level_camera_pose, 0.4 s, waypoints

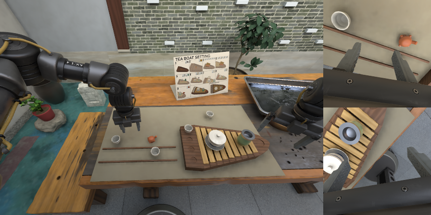R 439 428 258, 0 100 0, 79 0 -61, 110. L -147 523 355, 0 100 0, 99 0 16, 60. Base. Head 1 46. Camera 659, 0 72 69, 100 0 0
R610607315500600500579500439110 L463631339500600500599500516060 B500500500 E500500

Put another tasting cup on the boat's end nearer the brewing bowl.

L491643322500600500598500520060
